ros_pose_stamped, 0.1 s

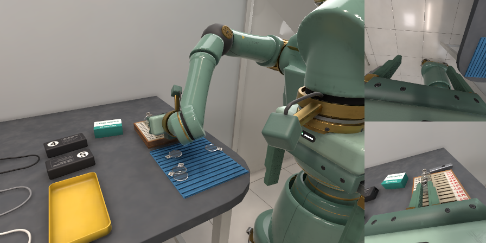R 614 -193 69, 13 -94 -31, -99 -14 0, 13. L 532 282 136, 0 0 -100, 0 -100 0, 110. Camera 752 435 358, -30 -86 -42, -94 33 -1
right_pose: {position: {x: 0.6143, y: -0.1934, z: 0.0687}, orientation: {x: 0.609, y: -0.531, z: 0.445, w: 0.386}}
right_gripper: {position: 0.0134}
left_pose: {position: {x: 0.5317, y: 0.2816, z: 0.1364}, orientation: {x: 1.000, y: 0.000, z: -0.001, w: 0.000}}
left_gripper: {position: 0.1100}

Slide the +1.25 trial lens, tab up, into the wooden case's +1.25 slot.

right_pose: {position: {x: 0.6141, y: -0.1931, z: 0.0682}, orientation: {x: 0.621, y: -0.542, z: 0.429, w: 0.370}}
right_gripper: {position: 0.0105}
left_pose: {position: {x: 0.5317, y: 0.2816, z: 0.1363}, orientation: {x: 1.000, y: 0.000, z: -0.001, w: 0.000}}
